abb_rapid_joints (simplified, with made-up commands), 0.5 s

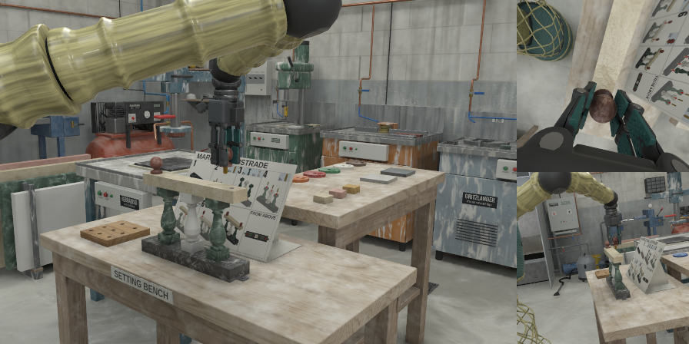R joints 117 48 63 110 -74 -78 -28, 699 -212 1076, -1 1 -100, 100 -10 -1, 34. Torso joints 692. Base. Camera -280 -959 1271, 82 54 -19, 55 -83 1
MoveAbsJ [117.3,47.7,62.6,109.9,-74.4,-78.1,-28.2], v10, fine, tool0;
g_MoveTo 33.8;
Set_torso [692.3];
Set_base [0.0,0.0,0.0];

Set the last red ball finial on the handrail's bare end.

MoveAbsJ [116.7,48.4,61.3,110.7,-75.5,-77.0,-28.3], v50, fine, tool0;
g_MoveTo 24.1;
